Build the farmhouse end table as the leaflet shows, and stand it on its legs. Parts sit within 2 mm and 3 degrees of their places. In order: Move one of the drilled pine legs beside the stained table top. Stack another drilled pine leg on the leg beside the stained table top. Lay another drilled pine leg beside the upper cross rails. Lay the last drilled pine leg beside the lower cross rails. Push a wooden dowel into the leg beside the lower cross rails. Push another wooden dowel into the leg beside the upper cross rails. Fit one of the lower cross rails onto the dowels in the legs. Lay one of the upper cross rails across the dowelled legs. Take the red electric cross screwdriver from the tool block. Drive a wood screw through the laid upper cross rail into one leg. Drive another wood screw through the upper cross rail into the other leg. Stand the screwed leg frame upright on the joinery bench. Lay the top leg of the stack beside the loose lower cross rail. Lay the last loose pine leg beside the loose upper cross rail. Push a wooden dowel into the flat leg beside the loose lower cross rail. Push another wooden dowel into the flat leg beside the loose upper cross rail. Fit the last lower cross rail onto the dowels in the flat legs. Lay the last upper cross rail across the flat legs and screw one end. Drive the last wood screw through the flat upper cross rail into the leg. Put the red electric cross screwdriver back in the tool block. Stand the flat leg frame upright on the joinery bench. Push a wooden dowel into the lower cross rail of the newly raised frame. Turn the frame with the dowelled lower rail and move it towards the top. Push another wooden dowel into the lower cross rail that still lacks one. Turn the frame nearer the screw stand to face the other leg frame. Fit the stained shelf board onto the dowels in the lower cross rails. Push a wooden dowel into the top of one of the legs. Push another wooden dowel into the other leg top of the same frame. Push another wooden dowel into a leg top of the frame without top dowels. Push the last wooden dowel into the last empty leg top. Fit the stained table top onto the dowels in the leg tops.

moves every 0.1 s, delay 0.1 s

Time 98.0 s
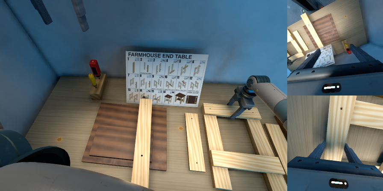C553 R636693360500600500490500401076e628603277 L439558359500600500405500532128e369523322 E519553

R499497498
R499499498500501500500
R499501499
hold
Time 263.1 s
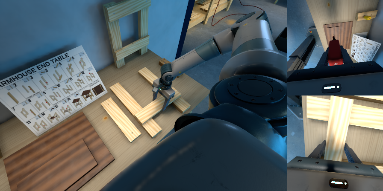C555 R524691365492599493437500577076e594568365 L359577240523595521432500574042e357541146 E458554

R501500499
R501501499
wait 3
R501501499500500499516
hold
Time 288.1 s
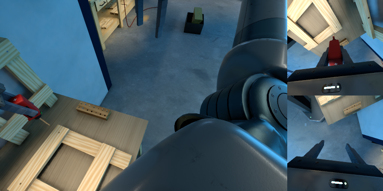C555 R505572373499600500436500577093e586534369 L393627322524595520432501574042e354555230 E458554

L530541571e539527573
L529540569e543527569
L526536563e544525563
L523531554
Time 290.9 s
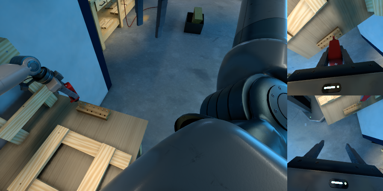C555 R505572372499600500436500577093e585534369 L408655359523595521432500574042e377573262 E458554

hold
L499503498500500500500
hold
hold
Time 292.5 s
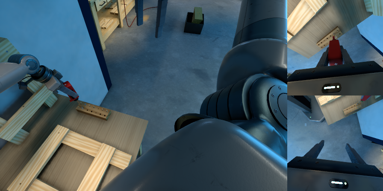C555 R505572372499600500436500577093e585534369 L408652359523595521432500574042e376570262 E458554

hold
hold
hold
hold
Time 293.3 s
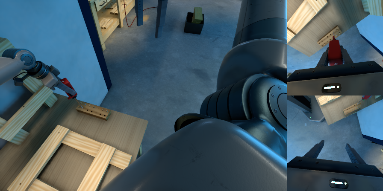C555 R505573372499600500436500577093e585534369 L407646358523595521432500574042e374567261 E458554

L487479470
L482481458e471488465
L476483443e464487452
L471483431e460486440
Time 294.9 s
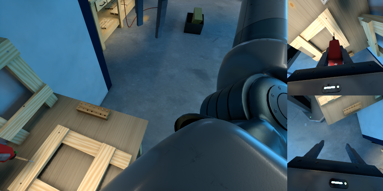C555 R505573373499600500436500577093e586534369 L371639275523595522432500573042e348559176 E458554

L480508450
L486505465
L492502480
hold
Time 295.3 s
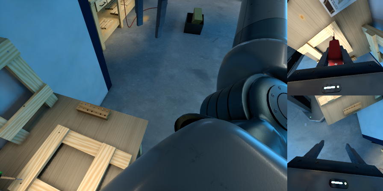C555 R505572373499600500436500577093e586534370 L365641262523595521432500574042e351559164 E458554

L499499496
hold
hold
hold
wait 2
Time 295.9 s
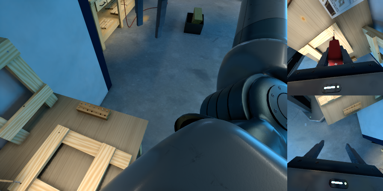C555 R505573373499600500436500577093e586534369 L365642261523595521432500574042e351559163 E458554

L502498500
hold
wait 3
L497501497
L493504495
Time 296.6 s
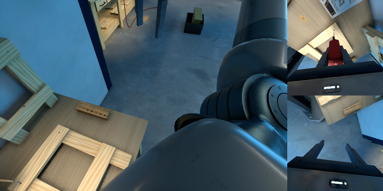C555 R505573373499600500436500577093e586534369 L365642261523595521432500574042e351559163 E458554

L493507495
L495509496
L498512498501500500500e499501504
L499515499e499502504
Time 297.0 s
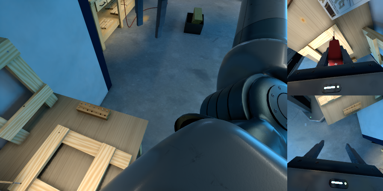C555 R505572373499600500436500577093e586534369 L363645260523595521432500574042e351560163 E458554

L500514499e499503506
L501512499500500500500e500507504
L501510498e499504505
L501507499e499503505
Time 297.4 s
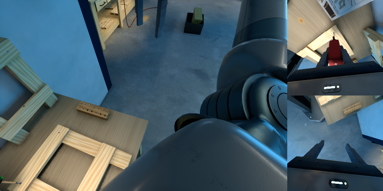C555 R505573373499600500436500577093e586534369 L363650260524595521432500574042e351561163 E458554

L501504499e499501504
Le500503501
hold
hold
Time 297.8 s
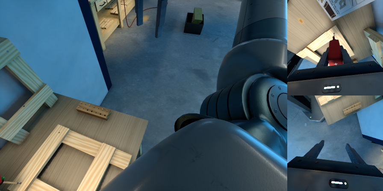C555 R505572373499600500436500577093e585534369 L363650260523595521432500574042e351562164 E458554

hold
hold
L500501499
L500502499
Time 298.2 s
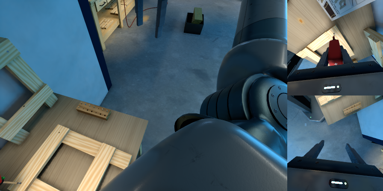C555 R505572373499600500436500577093e585534369 L363650260523595522432500574042e351562163 E458554

L500505499
L501507499
hold
L501508498
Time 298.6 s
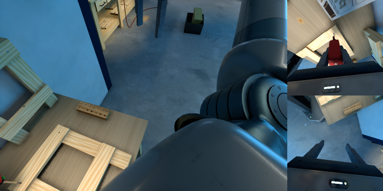C555 R505573373499600500436500577093e585534370 L362650260524595522432500573042e350562163 E458554

hold
L500508498
hold
hold
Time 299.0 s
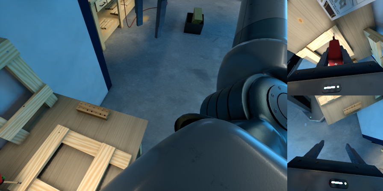C555 R504573373499600500436500577093e585534370 L362651260524595522432500573042e350562164 E458554

L500508498
hold
hold
hold
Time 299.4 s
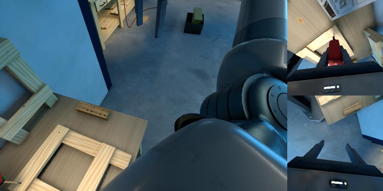C555 R504573373499600500436500577093e585534370 L362651260524595522432500573042e350562164 E458554

L500507498
L500507498
L501507498
L501507498
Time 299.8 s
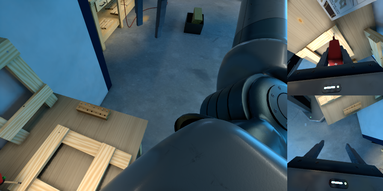C555 R504573373499600500436500577093e585534370 L362651260524595522432500573042e350563164 E458554

hold
L500507498
L500507498
L500507498
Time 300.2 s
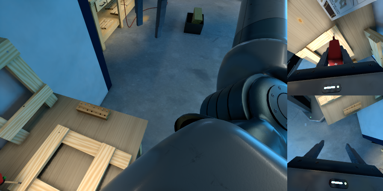C555 R504572373499600500436500577093e585534370 L362652260524595522432500573042e350563164 E458554

hold
L500507498
L500507498
hold
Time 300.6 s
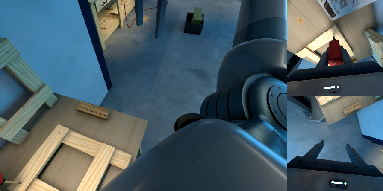C555 R504572373499600500436500577093e585534370 L362652260524595522432500573042e350563164 E458554

L500508498
hold
hold
hold
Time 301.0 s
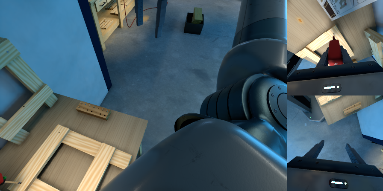C555 R504572373499600500436500577093e585534370 L362652260524595522432500573042e350563164 E458554

L501508498
hold
hold
L500508498
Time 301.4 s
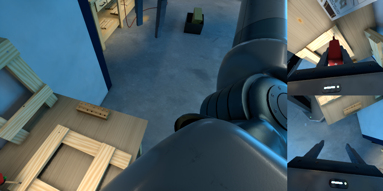C555 R504572373499600500436500577093e585534370 L362652260524595522432500573042e350563164 E458554

L500508498
hold
L500508498
hold
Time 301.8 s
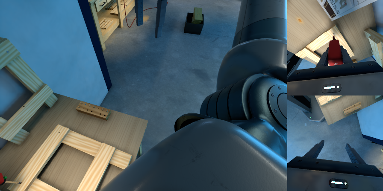C555 R504572373499600500436500577093e585534370 L362653260524595522432500573042e350563164 E458554

L500508498
hold
L500509498
hold
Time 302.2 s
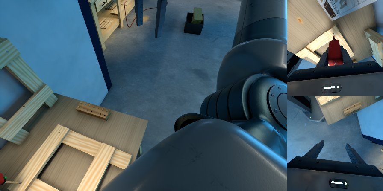C555 R504572373499600500436500577093e585534370 L362653260524595522432500573042e350563164 E458554

hold
hold
L501509498
hold
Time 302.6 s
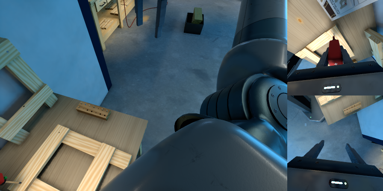C555 R504572373499600500436500577093e585534370 L362653260524595522432501573042e350563165 E458554

hold
L500509498
hold
L500509498
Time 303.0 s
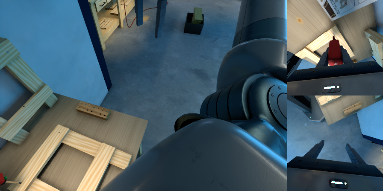C555 R504572373499600500436500577093e585534370 L362653260524595522432500573042e350563165 E458554

hold
hold
L501510497
hold
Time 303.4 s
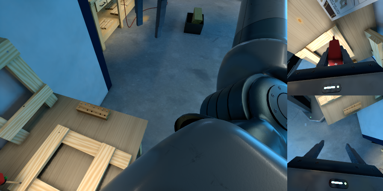C555 R504572373499600500436500577093e585534370 L362653260524595522431501573042e350563165 E458554

hold
L500510498
hold
L500510498
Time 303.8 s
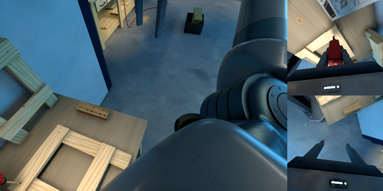C555 R504572373499600500436500577093e584534370 L362654260524595522431500573042e350564165 E458554

hold
hold
hold
L500510498
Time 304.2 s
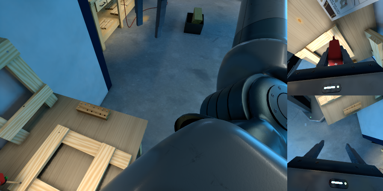C555 R504572373499600500436500577093e584534370 L362654260524595522431500573042e350564165 E458554

hold
L500510498
hold
L501510498
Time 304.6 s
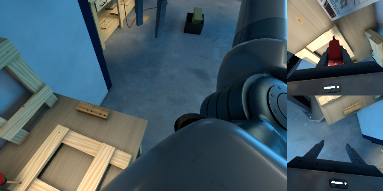C555 R504572373499600500436500577093e584534370 L362654260524595522431501573042e350564165 E458554

L501511497
hold
hold
hold
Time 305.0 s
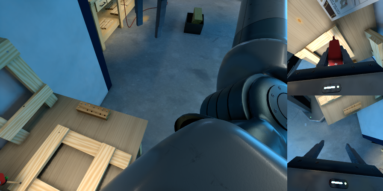C555 R504572373499600500436500577093e584534370 L362654260524595522431500573042e350564165 E458554

L500511498
hold
L500511498
hold
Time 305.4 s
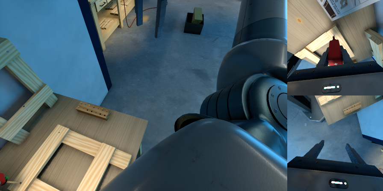C555 R504573373499600500436500577093e584534370 L362654260524595522431501573042e350564165 E458554

hold
L501511498
hold
L501511498
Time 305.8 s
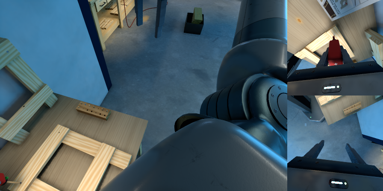C555 R504572373499600500436500577093e584534370 L362655260524595522431500573042e350564165 E458554

hold
L500512497
hold
hold
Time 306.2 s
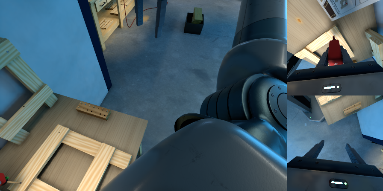C555 R504572373499600500436500577093e584534370 L362655260524595522431500573042e350564165 E458554

hold
hold
L501511498
hold
L501512498
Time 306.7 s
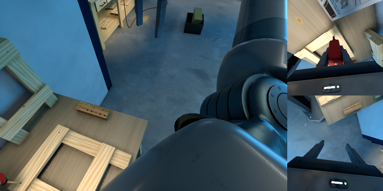C555 R504573373499600500436500577093e584534370 L362655260524595522431500572042e350564165 E458554

hold
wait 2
E507501
E529503
E561506
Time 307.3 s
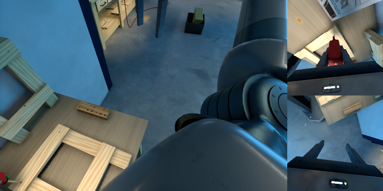C555 R509572373499600500438500579093e588534367 L363655265524595521433500574042e348564170 E459554

E596509
E624511
E642513
E646513
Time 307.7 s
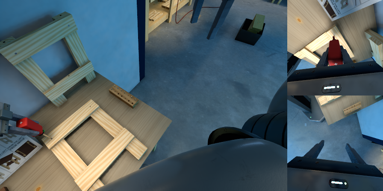C557 R571572356499600500479500598093e640533316 L392654322531595509472501596042e337563243 E485557

E637512
E614510
E580507
hold
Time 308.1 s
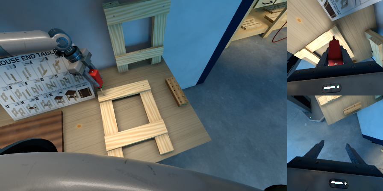C560 R624571305499600501530500595093e664532236 L452653364531595492523501597042e365562323 E515559

hold
hold
hold
hold
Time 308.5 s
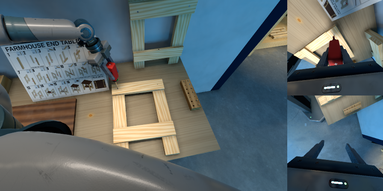C560 R629571297499600501537500593093e664532225 L461653367531595490530501595042e372562332 E519560

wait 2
L498506498
L498499498
L498485498e499492500
L499472499e498486500
L506464499
L515465499
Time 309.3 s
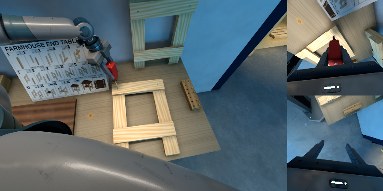C560 R629570296499600500537500593093e664532223 L461649366530595490532500595042e371559330 E519560

L530477500
L543488503
L559497505
L571500506e555505540
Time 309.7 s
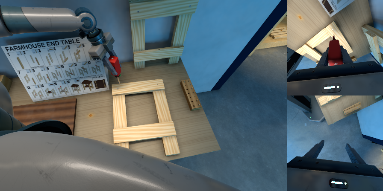C560 R629570296499600501537500593093e664532224 L470642367530595490532500595042e378559337 E519560

L579502506
L583501505
L585501506
L585501506e578507533
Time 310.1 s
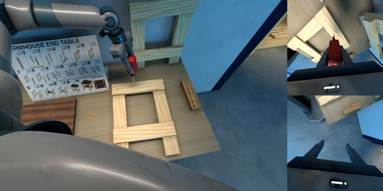C560 R628570296499600501537500593093e664532223 L494643369530595489532501595042e398561349 E519560

L585502506e579507528
L585502506e581508523
L585502506e582508518
L585502506e584508513
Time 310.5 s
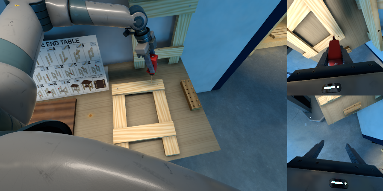C560 R628570296499600501537500593093e664532223 L520644371530595489532501595042e423563357 E519560

L585501506e586507508
L585501506e585508502
L584501506e588508497
L581501506e588508492
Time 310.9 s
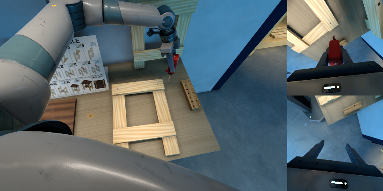C560 R628571296499600501537500593093e664532223 L547645373530595489532501595042e449565359 E519560

L574501505e580508487
L564501504e572506485
L548500503
L532500503
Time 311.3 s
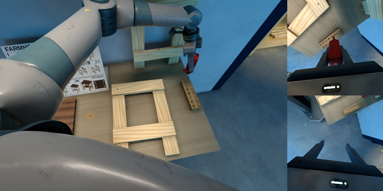C560 R628571296499600501537500593093e663532223 L570646375530595489532501595042e471567356 E519560

L517499502
hold
hold
hold
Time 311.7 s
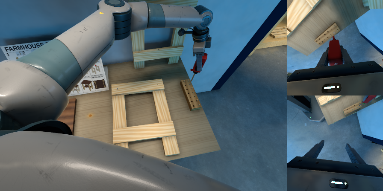C560 R628570296499600501537500593093e663532224 L576646376530595490532500595042e477567354 E519560

hold
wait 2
L498497500
L497497500
hold
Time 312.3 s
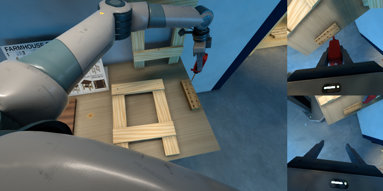C560 R628570296499600501537500593093e663532224 L576646376530595490532500595042e477567354 E519560

hold
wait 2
L499503499
L499508499
L500513498500500499500
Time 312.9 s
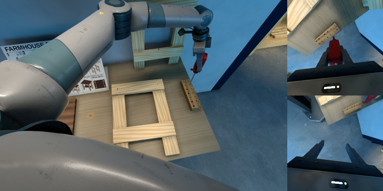C560 R628570296499600501537500593093e663532224 L576647376530595490532500595042e477568354 E519560

L500515498
L499514499
L498512499
L498508499
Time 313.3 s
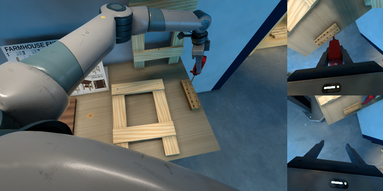C560 R628570296499600501537500593093e663532224 L577652376531595489532500595042e477571353 E519560

L499505499
L499503499
hold
hold
